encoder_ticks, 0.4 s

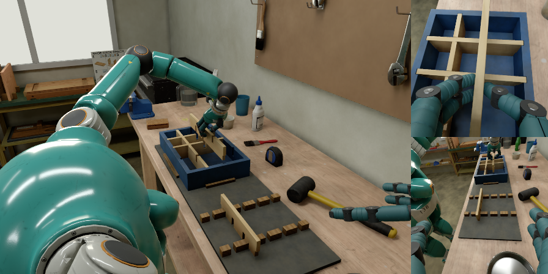R joints 63 60 -8 76 129 -106 41, 461 -241 305, -17 87 -46, 99 13 -11, 126, tips 0 -75 146, 12 74 147, -12 74 147. L joints 118 76 -121 94 -94 89 36, 467 486 138, -7 58 -81, 100 4 -6, 5, tips 0 11 144, 12 -11 146, -12 -11 146. Torso joints 478. Base. Camera 45 -535 637, 34 84 -43, 92 -38 -1
2766,2725,1954,2913,3512,847,2509,126,0,-75,146,12,74,147,-12,74,147,3393,2911,672,3119,981,3063,2463,5,0,11,144,12,-11,146,-12,-11,146,478,0,0,2048

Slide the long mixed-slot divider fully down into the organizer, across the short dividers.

2766,2726,1955,2914,3512,847,2510,126,0,-75,146,12,74,147,-12,74,147,3389,2898,646,3122,983,3033,2481,0,0,-14,129,12,10,135,-12,10,135,477,0,0,2048
